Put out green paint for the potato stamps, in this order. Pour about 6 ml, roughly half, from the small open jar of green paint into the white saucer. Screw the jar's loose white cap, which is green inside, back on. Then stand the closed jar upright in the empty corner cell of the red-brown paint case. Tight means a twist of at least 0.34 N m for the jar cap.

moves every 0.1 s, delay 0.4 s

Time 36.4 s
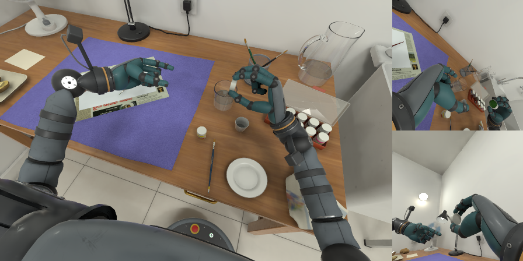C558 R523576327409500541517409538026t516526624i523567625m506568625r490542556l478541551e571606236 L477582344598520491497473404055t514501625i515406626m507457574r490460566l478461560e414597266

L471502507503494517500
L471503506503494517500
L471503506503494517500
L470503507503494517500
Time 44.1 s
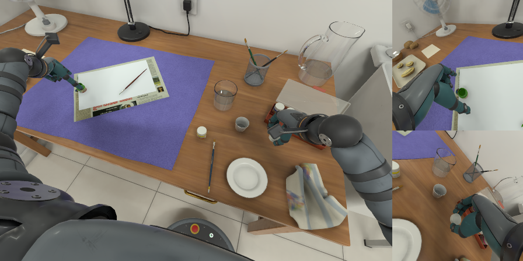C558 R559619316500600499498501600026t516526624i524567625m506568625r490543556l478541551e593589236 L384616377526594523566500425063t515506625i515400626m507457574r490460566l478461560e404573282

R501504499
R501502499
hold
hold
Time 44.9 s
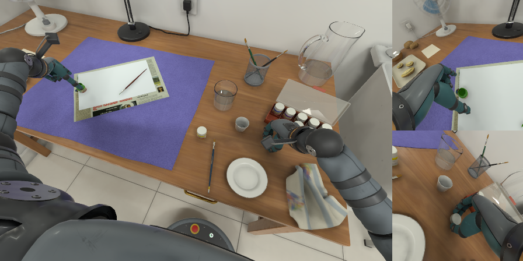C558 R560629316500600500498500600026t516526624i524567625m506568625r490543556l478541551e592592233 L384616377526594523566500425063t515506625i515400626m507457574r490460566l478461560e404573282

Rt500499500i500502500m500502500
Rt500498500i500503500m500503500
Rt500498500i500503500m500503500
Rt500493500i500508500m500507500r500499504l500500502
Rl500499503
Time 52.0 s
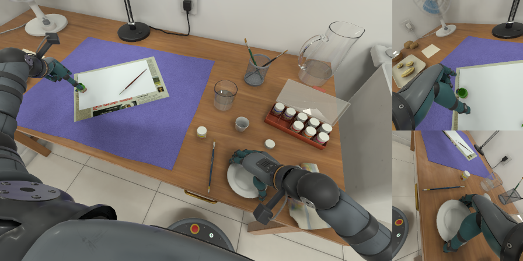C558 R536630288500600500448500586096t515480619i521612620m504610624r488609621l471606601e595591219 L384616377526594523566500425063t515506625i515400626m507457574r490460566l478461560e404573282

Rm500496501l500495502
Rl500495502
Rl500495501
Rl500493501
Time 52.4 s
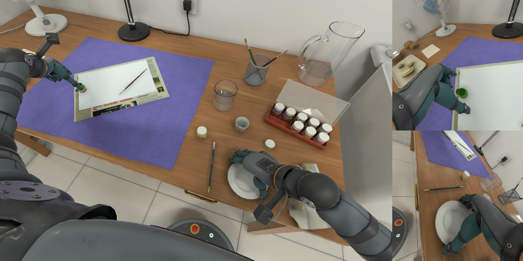C558 R536630288500600501448499586096t515477617i521614620m504607624r488603622l473596606e595591219 L384616377526594523566500425063t515506625i515400626m507457574r490460566l478461560e404573282

Rt500502501i500498501m500501500l499502499
Rt500507502i500495502m500499500r500499500l499516494
Rt500511504i500493503m500498501
Rt500513504i500493502m500496501r500498501
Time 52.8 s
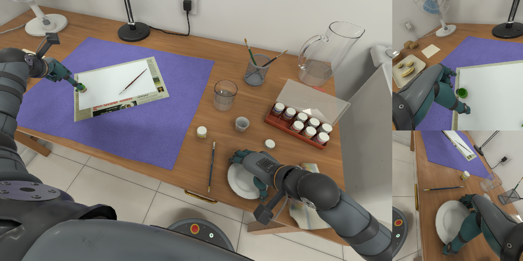C558 R536630288500600501448499586096t515477617i521614620m504607625r488605622l473589609e595591219 L384616377526594523566500425063t515506625i515400626m507457574r490460566l478461560e404573282

R500501499t499510503m500495501r500496501
Rt498510503i499492503m500492502l500499500
Rt498509502i499491503r501495501l500499500
hold
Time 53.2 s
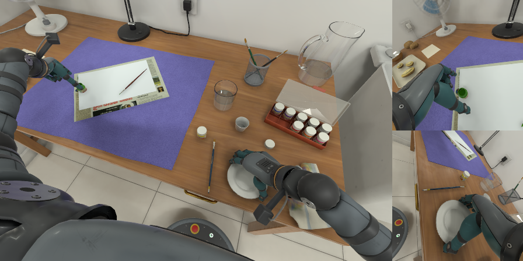C558 R536630288500600501448499586096t516481619i521610622m504608624r487605621l472601604e595591219 L384616377526594523566500425063t515506625i515400626m507457574r490460566l478461560e404573282

hold
R500501499
R500499499t497509502
R500497499
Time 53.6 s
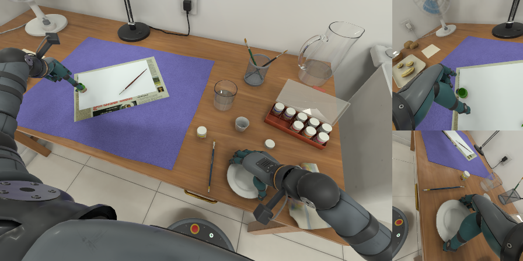C558 R536630288500600500448500586096t516482620i521610622m504608625r487605621l472601603e595591219 L384616377526594523566500425063t515506625i515400626m507457574r490460566l478461560e404573282

R500494499
R501492499
R501493499
R500495499t496508502m501493501r501495501
hold
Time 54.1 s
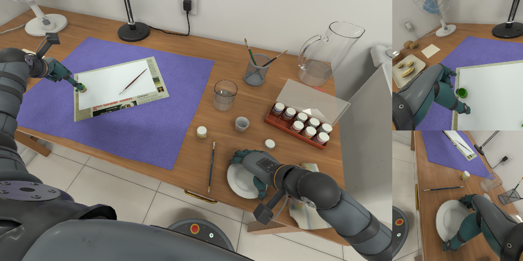C558 R536629287500600500448500586096t516482620i521610622m504607625r487605621l472602603e595591220 L384616377526594522566500425063t515506625i515400626m507457574r490460566l478461560e404573282

hold
R501499499
hold
hold
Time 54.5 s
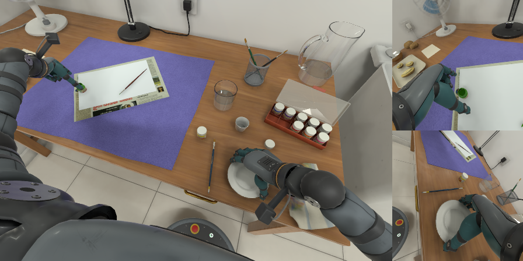C558 R536626287500600500448500586096t515482620i521610622m504607625r487605621l472602603e596590220 L384616377526594523566500425063t515506625i515400626m507457574r490460566l478461560e404573282

hold
Li502499500m499500505
Lt500502499i504497499m499495522
Rt498508501r501495501 Lt500505499i507495499m498473543
Lt500506499i507495499m499448543
Lm500450525
Lm503465506
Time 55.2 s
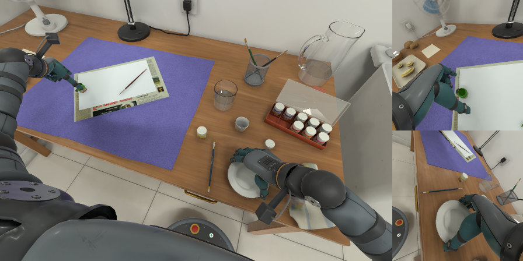C558 R536626287500600500448500586096t514482620i521610622m504607625r487605621l472602603e596590220 L384616377526594523566500425063t515506625i515400626m506457575r490460566l478461560e404573282

Lm502484500
Li500499500
hold
R500499499 Lt500492502i500503501m500503500
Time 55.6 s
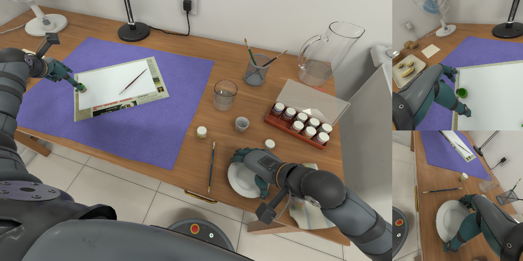C558 R536626287500600500448500586096t515482619i521610622m504607625r487605621l472602603e596590220 L384616377526594522566500425094t515512623i523395625m504410626r490460566l478461560e404573282

R498497500 L501501498t500487502i500509501m500509500
R495493502 L501503498t500485501i500511501m500511500
R491488503 L501505498t500490500i500510500m500511500
R488485505t498507502r502494501 L500507498t500492499i500509499m500511499
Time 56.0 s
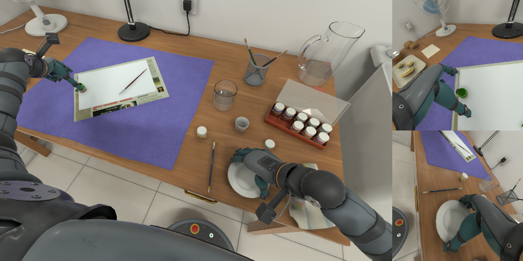C558 R536626287500600500448500586096t515482619i521610622m504607625r487605621l472602603e596590220 L384616377526594523566500425096t515512623i524396625m506394626r490460566l478461560e404573282

R485486506 L501508498t499489499i500509499m500511499
R482488508 L501508499t499488500i500510500m500512500
R478491510 L501508498t500490500i500512500m500512500
R475494512 L501508498t500498500i500502500m500501500l501499499
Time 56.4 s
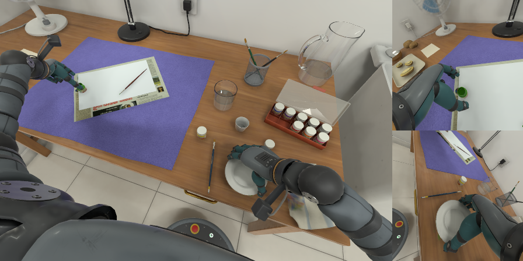C558 R533622289500600500449500586096t515482619i521610622m504607625r487605621l472602603e594591224 L384618377526594523566500425072t515495625i523409626m506408626r490460566l478461560e404574282

R473496514 L501508498t501495500i500502500m500501500r500500497l501499497
R471498515 L501508499t500498500i500503500m500503500r500500501l501500500
R470499515 L501507499t500499500i500503500m500503500r500500501
R470499516 L501506498t500496499i500505499m500504499r500499499l500500499
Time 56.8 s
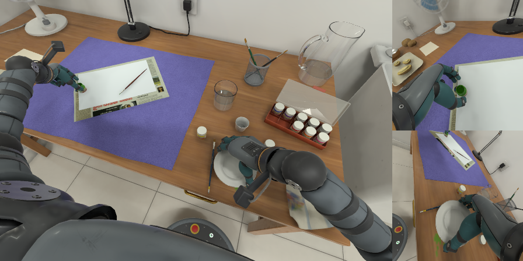C558 R524618293500600500449500586096t515481619i522609622m504606625r488604621l472602603e588595235 L384622377526594523566500425045t515483624i523423626m506423625r490460566l478461560e405575282

R470498516 L501504498t500499500i500501500m500501500r500500501l500500501
R470499516 L501502498t500496500i500502500m500502500r500500499l500500499
R471500517 Lt500499501r500500501l500500501
R473500519 L501499498t500496500i500505500m500504500r500500501
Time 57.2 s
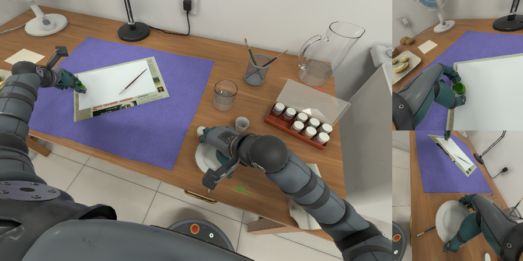C559 R511615305500600500450500586096t515481619i522609622m504606625r488604621l472602603e575596251 L385624383526594522565500424041t515481624i523425625m506424625r490460566l479461559e406574289

R474501521 Lt500496500m500504500
R475502522 Lt500495500i500505500m500504500
R475502522e479488518 Lt500496500i500505500m500504500
R476503520e485482521 Lt500496500i500505500m500504500
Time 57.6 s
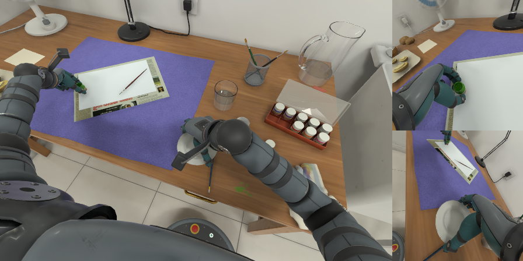C559 R497615314500600500450501586096t515481619i522609622m504606625r488604621l472602603e563596261 L385625383526594522565500424035t515477625i523427625m506427625r490460565l479461559e407575289

R480505518e489482518 Lt499500500i501500500m500504501
R484507515e490484514 Li500499500m500504501
R488510511e493487511 Lm500505500
R492512508t499508502i498493502m499495501r500494502e495490508 Lt500494499i499504500m500502499r500500499
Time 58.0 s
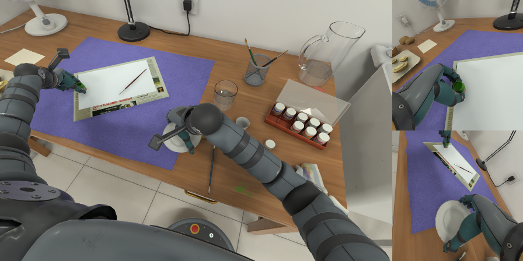C559 R486616324500600499450501586096t515481619i522609622m504606625r488604621l472602603e553592269 L385625383526594522565500424026t515473625i524433626m506432625r490460566l478461560e407575288

R495513506e497492506 Lt500493498i500504499r500500497l501500498
R496512504e498493506 Li500504499
R498510501m501495501r502496501e499495504 Lt500494499m500502499r500500497l501500497
R500507500e499496503
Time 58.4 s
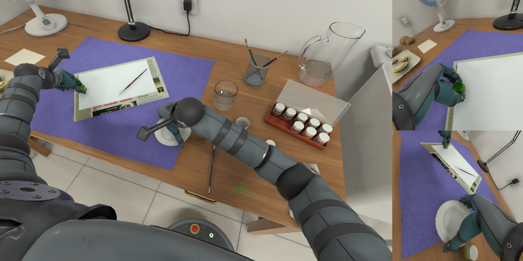C559 R479621331500600500450501586096t515481619i522609622m504606625r488604621l472602603e549585275 L385625383526594522565500424025t515474625i524433626m506435626r490460566l478461560e407575288

R501504499t497508502e500495503 Lr500499498l500499498
R501502499e499495503
hold
hold
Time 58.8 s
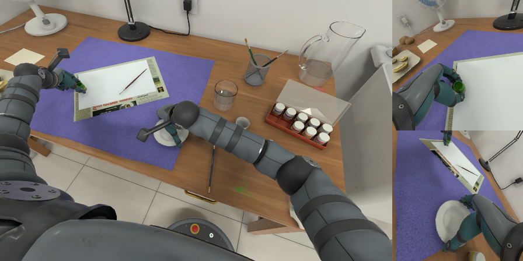C559 R477626332500600500450500586096t516481619i521609622m504606625r487604622l472602603e549582278 L385625383526594522565500424023t515473624i524434625m506435625r490460563l479461557e407575288

Rt499514504i500493503r500499500l500499501
hold
hold
L502498497
hold
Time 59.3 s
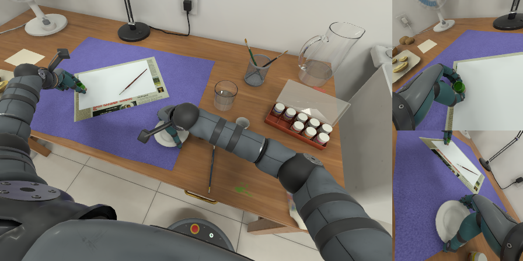C559 R477627333500600500450500586096t516481619i521609622m504606625r488604622l472602603e549581278 L385625383526594522565500424023t515473625i524434625m506435625r490459561l479460555e407575288

hold
Rm500493501
Rt499506502i500495502m500496501r500499500
Rt500499500i500500499m501500500r500501500
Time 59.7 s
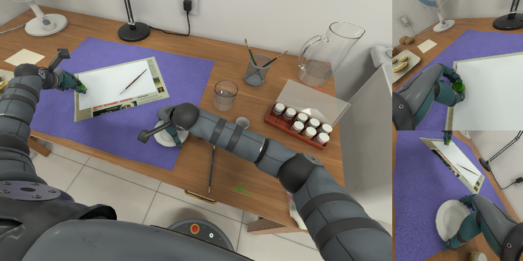C559 R477627333500600500450500586096t516483621i521611622m504608625r487606621l472601604e549581278 L386625383526594522565500424023t515473625i524434625m506435625r490459561l479460555e406575288

Rt500499499i500501499m500501499l500501499
Rt500499499i500502499m500502499r500502500l500502499
Rt500499499i500502499m500502499r500502499l500503498
Rt500497498i500503498m500503498r500503498l500504498
Rt500494496i500507495m500510493r500510493l500510493
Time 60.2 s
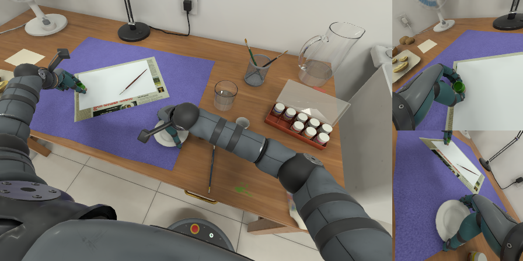C559 R478627333500600500450500586096t517481620i522612621m504609625r487607621l472601604e549581278 L386625383526594522565500424023t515473625i524434625m506435625r490459561l479460555e406575288

Rt500491494i499509493m500513491r501514491l499514489
Rt497494496
Rt499496497m500504496r500506496l500506494
Rt499499499r500502498l500504496
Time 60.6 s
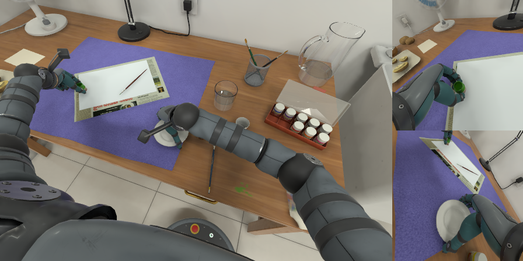C559 R478627333500600500450500586096t517478618i522615619m504612623r487610620l472606601e549581278 L386625383526594522565500424023t515473625i524434625m506435625r490459561l479460555e406575288

hold
R501497499 L500498496
R501492499e500492505 L499497494
R501484498e502485509 L496496490500501500500
R501477498e503480511 L492494486500502500500
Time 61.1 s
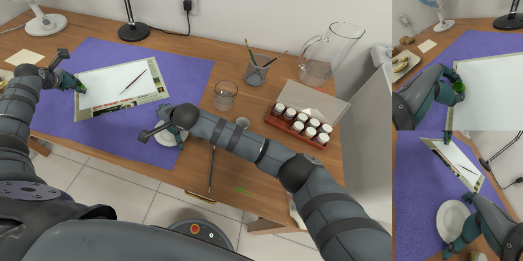C559 R478627333500600500450500586096t515470613i521623613m504623614r487623611l472616593e549581278 L386625383526594522565500424023t515473625i524434625m506435625r490459561l479460555e406575288

R505474496e507476512 L491493482500503500500
R511475493e514476509 L493494480500503500500
R520478489e521484503 L495495478500504500500
R529481484e529491497 L496496475500505500500
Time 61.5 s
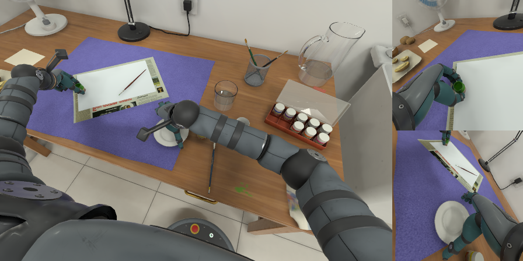C559 R478623333500600500450500586096t515471613i521623613m504623614r488624610l472618591e550578280 L384625381526594522564500423023t515473625i524434625m506435625r490459561l479460555e405575286

R534486480 L499498473500506500500e489495478
R537492478 L501499473500507499500
R538498478 L504499473500508499500
R538503478 L509500475500508500500
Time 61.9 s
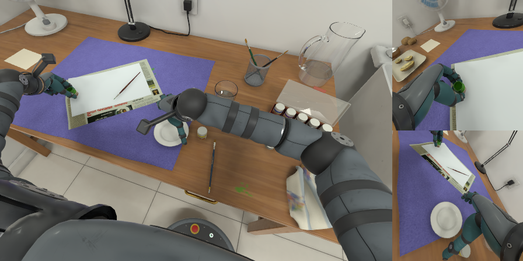C559 R482613330500600500450500586096t515471613i521623613m504623614r488624610l472618591e558569283 L381622373527594521560500420023t515473625i524434625m506435625r490459561l479460555e399572278

R538504477 L513499478500509500500
R539504477 L517499480500510500500
R538504478 L521499482500510500500
R535504479 L522500483499510500500
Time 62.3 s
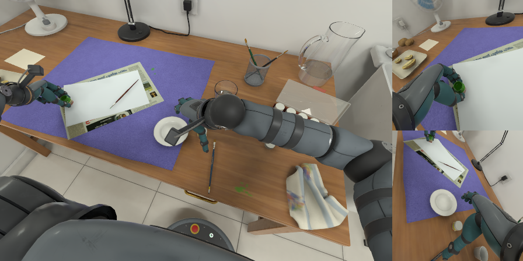C559 R498609321500600501450499586096t515471613i521623613m504623614r488624610l472618591e574568277 L381622362530594518552500414023t515473625i524434625m506435625r490459561l479460555e395572267

R528503483 L523500486499510500500
R518502488 L524499491500511500500
R509501493 L524499497500512499500
R504500498 L525500501500513499500
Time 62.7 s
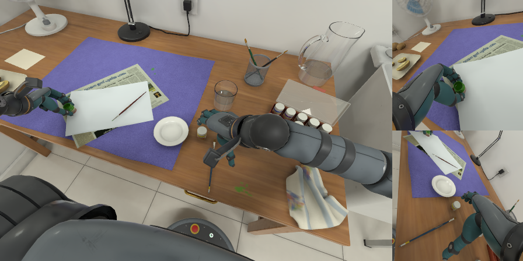C559 R515611311500600501450499586096t515471613i521623613m504623614r488624610l472618591e590569264 L387622353531594514539501408023t515473625i524434625m506435625r490459561l479460555e395575259

L526499504500513500500
L527498506500513500500e498494513
L526498507500513500500
L524499507501512500500
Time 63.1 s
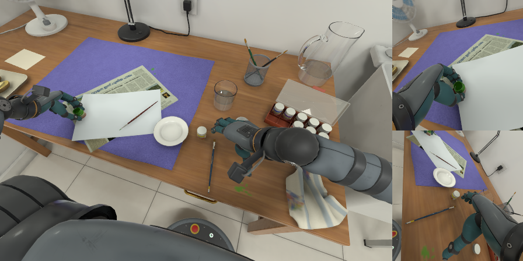C558 R523614302500600500448499586096t515471613i521623613m504623614r488624610l472618591e597570252 L397624343533594508524500403023t515473625i524434625m506435625r490459561l479460555e396578250

L519499505500510499500
L513499503500506499500
L507499501500503500500
hold
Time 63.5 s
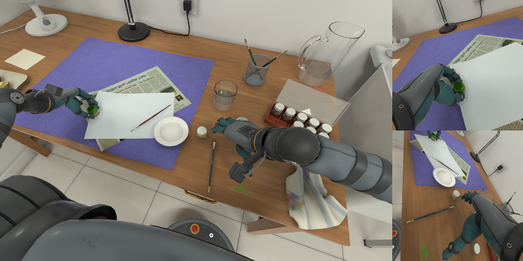C558 R524614302500600500448500586096t515471613i521623613m504623614r488624610l472618591e597570252 L409624346534594501504500400023t515473625i524434625m506435625r490459561l479460555e396576255

hold
hold
hold
hold
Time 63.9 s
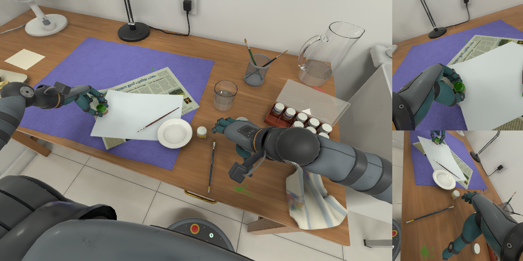C558 R523614301500600500448500586096t515471613i521623613m504623614r488624610l472618591e597570252 L415624348534594497493500400023t515473625i524434625m506435625r490459561l479460555e396576259

L501499500
hold
L500499499
hold
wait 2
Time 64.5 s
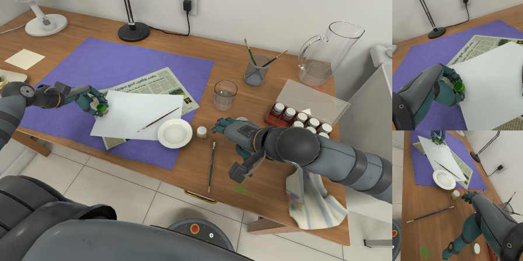C558 R523614301500600500448500586096t515471613i521623613m504623614r488624610l472618591e597570252 L415624348534594497493499400023t515473625i524434625m506435625r490459561l479460555e396576259

hold
hold
hold
hold
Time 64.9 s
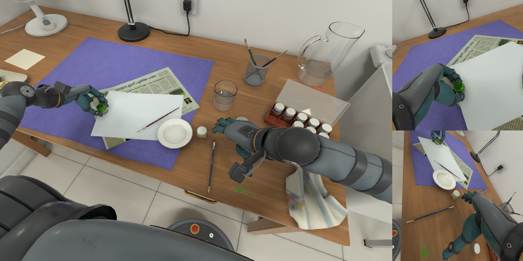C558 R523614301500600500448500586096t515471613i521623613m504623614r488624610l472618591e597570252 L415624348534594497493500400023t515473625i524434625m506434625r490459561l479460555e396576259

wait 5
L499499499501498500500
L496499500501494500500
L493499502500490500500
L490499503500487500500
L489499502500486500500
L490499502500485500500
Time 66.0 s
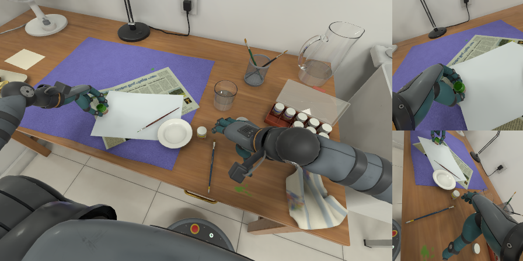C558 R523614302500600500448500586096t515471613i521623613m504623614r488624610l472618591e597570252 L414624348534594498495500400023t515473625i524434625m506434625r490459561l479460555e396576259

L492499501500485501500
L494499499500485501500
L496499496500485500500
L497499495500485500500
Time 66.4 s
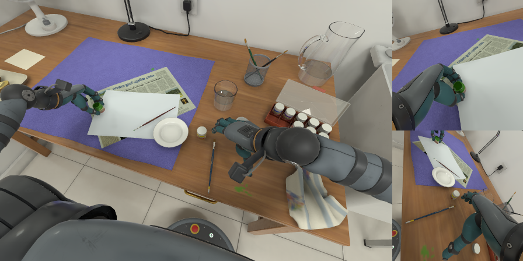C558 R523614301500600500448500586096t515471613i521623613m504623614r488624610l472618591e597570252 L410624350535594504513500401023t515473625i524434625m506434625r490459561l479460555e396576257

L499499495500485500500e502505495
L500500494500485500500e503506495
L501499493500485500500e504508496
Re500497502 L501499493500485500500
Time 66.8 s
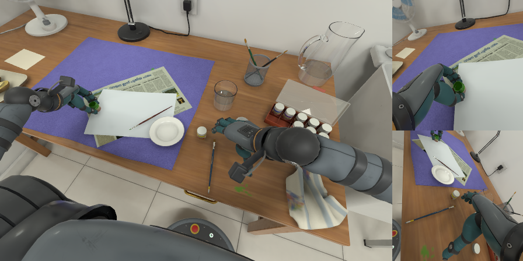C558 R523614302500600500448500586096t515471613i521623613m504623614r488624610l472618591e597570252 L407624350532594512535500406023t514473625i524434625m506434625r490459561l479460555e396578254

L501499493500485500500
L501499494500485500500
L501499494500486500500
L501499494500487500500
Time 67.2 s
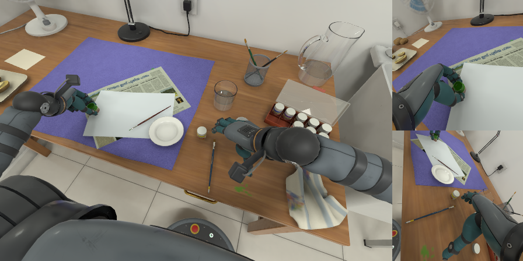C558 R523614302500600500448500586096t515471613i521623613m504623614r488624610l472618591e597570252 L406624348528594519556500417023t514473625i524434625m506434625r490459561l479460555e398581251

L500500495500491500500
L500499497500495500500
hold
L501500499500499500500
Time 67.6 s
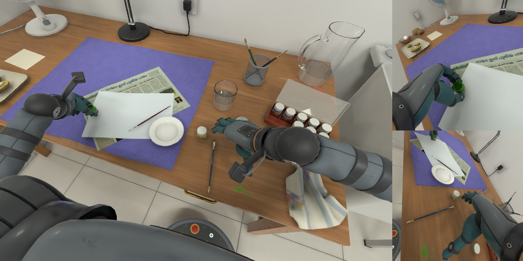C558 R523614302500600500448500586096t515471613i521623613m504623614r488624610l472618591e597569252 L406624346523594525573500432023t514473625i524434625m506434625r490459561l479460555e400585250

hold
hold
hold
hold
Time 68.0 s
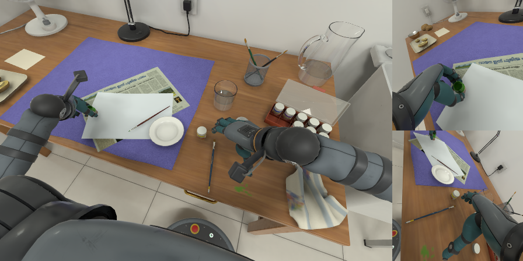C558 R523614302500600500448500586096t515471613i521623613m504623614r488624610l472618591e597569252 L406624345521594527580500440023t514473625i524434625m506434625r490459561l479460555e402587251

R495500502t500499499i500501500m500501500r500501499l499502498
R487499506
R477498511
R469498515l500501499
